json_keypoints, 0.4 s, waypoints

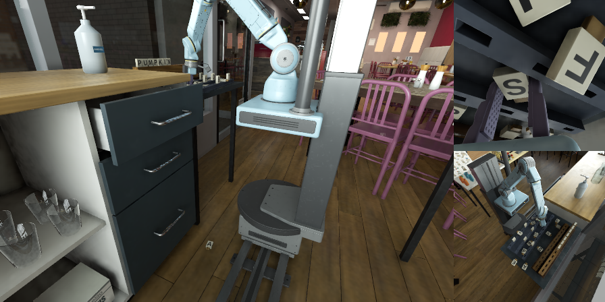R 542 -16 820, 5 6 -100, -77 64 0, 31. Base. Camera -127 988 982, 37 -83 -42, -91 -42 3
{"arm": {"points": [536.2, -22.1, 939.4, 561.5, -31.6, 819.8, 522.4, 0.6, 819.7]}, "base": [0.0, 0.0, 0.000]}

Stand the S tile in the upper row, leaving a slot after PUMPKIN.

{"arm": {"points": [537.7, -24.4, 939.4, 559.7, -28.9, 819.8, 525.9, -5.8, 819.7]}, "base": [0.0, 0.3, 0.000]}
